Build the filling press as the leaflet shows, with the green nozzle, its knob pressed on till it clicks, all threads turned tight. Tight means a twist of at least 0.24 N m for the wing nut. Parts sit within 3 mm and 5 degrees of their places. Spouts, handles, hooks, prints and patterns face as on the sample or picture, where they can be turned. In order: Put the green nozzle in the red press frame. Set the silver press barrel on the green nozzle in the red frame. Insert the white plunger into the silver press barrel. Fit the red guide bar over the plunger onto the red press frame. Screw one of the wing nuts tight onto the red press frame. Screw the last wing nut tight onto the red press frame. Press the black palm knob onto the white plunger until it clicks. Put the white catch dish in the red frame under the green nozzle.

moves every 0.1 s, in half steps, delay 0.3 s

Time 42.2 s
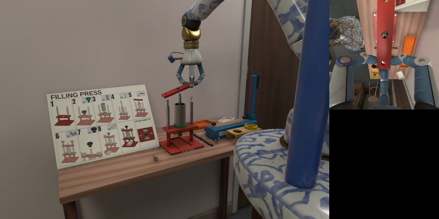C515 R527541481500600499507501600024t500476633i518511631m488507630e567447418

R500500500
R500500500499498503500
R503500501498498505500
R505502502495500509500
R505506502491500510500
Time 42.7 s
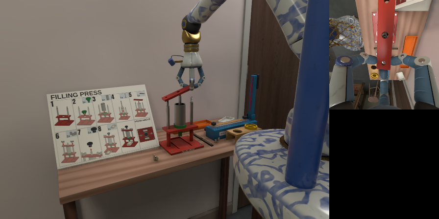C515 R527542481500600499506501600024t500476632i518511631m487507630e567447418

R506508504488498513500
R506510504486498514500
R505510502487498516500
R503510503487500516500
R503512501486500514500
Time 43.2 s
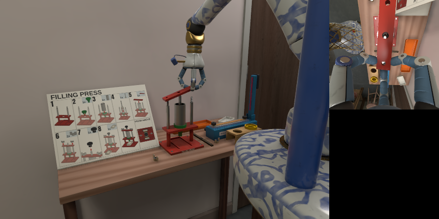C515 R528543482492599493505507600025t500476632i518511631m487507630e569448421

R501512502488498513500t500513491i491487493m509495492
R501506502492498512500
Ri491485493m503499498
hold
Rt500514491i491485492m500501501
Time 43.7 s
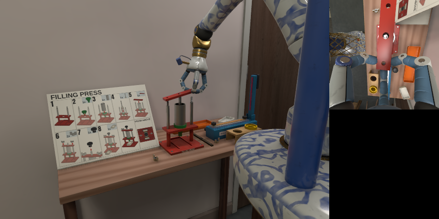C515 R528547482479596481502520598024t500476632i518512631m488507630e572451428

hold
R501504502503500501500
R502512504509500505500
R502516504510500504500
R503516501506500504500
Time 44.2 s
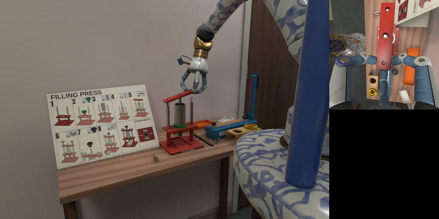C515 R528547482477595480501521598023t500476632i519512631m489507629e573451428

R501514502503500501500i490485491m501498499
R501512502
R502508499
hold
hold
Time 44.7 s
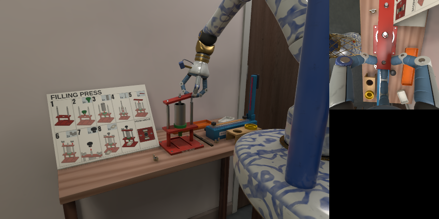C515 R528551483474595485500516599024t500476632i519511632m489507629e574451428

hold
R501510502
R501522502
R500524500
R500518500t500514490i489485490m500499499
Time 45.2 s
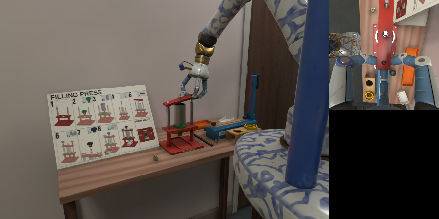C515 R528552483474595485500515599023t500476632i519511631m489506629e573451428

R500510500
hold
Ri490485491m500500501
hold
Rt500512493i491488493
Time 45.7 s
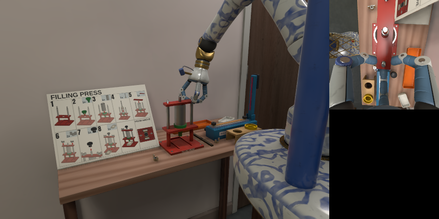C515 R528557483474595485500515599023t500476632i519511631m488505628e573453431

Rt500507500i495490500m496503505
Rt500487513i513504515m476515518
Rt500461517i538519518m459525519
Rt500451513i549529511m451529512
R500500500t500460503m465521502
R500500500
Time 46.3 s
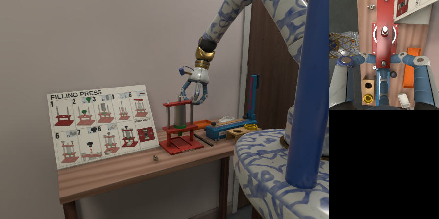C515 R528557483474595485501515599041t500470640i525512641m476513642e573453431

Rt500489497i507505497m490506497
hold
R500494500t500502499i499500499m500500499
R500474500t500512500i494497500m507496500
R498452501t500514500i490494500m509495500
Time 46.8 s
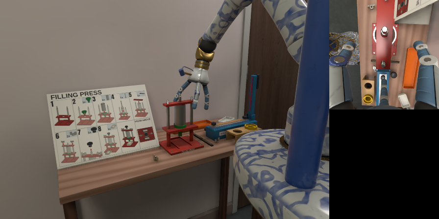C515 R528558483474595485501515599142t500419647i570540647m431540647e573453431

R492438497502496499500t500510499i490495499m509495499
R480434493506486500500t500506499i491495499m508495499
R449450486512468497500t500504500i490495500m509495500
R422472478516452496500t500504500i489494500m510494500
R406488465519440494500t500505500i489494500m510494500
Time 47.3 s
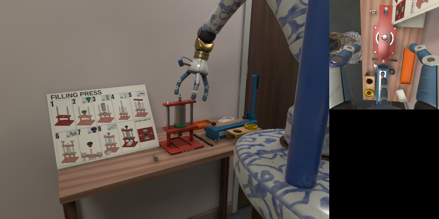C515 R526544482475596486496513599117t500435646i558533646m442533647e574449425

R404496450521434494500t500507500i490494500m510494500
R411498435519432492500t500508500i490494500m510494500
R423498423516432491500t500508500i490494500m510494500
R442498416513436490500t500508500i490494500m510494500
R456502414511440491500t500508500i490494500m511494500
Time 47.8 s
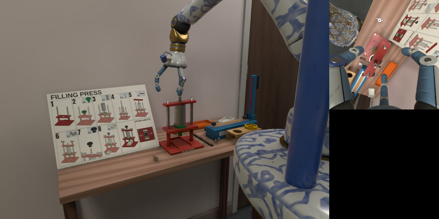C515 R502541471487599493443498582088t500443647i543525647m456525647e564450421

R470520426510450492500t500509500i490494500m511494500
R480542441506462493500t500512500i490494500m511494500
R487572458502474495500t500512500i490494500m511494500
R492596471501482497500t500512500i496497500m505497500
R496606484501490497500t500512500i495497500m505497500
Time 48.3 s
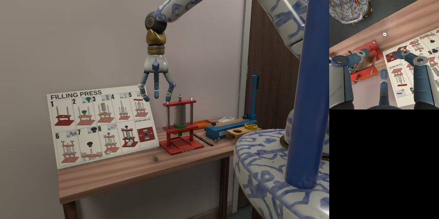C515 R491544451497600499411498545060t500455647i530517647m470517647e558449414

R499606492502496499500t500512500
R498604496500498500500t500502499i495497498m506497498
R500594500t500507497i486492495m513492494
R501572502501500502500t500501500i499500500m501499500
R502548499t500508498i494497497m507496497
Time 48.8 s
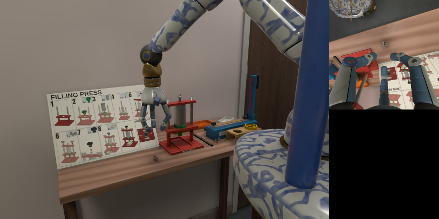C515 R490571445500600500406500533033t500474647i521512647m479512647e549457418

R502524499t500498502i506504503m494504503
R500506500t500500501m495503502
hold
hold
Ri501500500
